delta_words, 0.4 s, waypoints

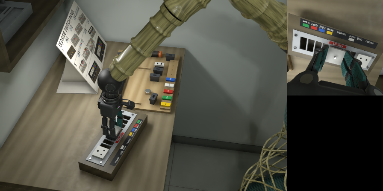R -116 994 962, -1 100 0, -40 0 -92, 48. Base. Camera 1868, 0 65 76, 100 0 0

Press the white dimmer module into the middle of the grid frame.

R left 1 down 6 close 10 B500500500
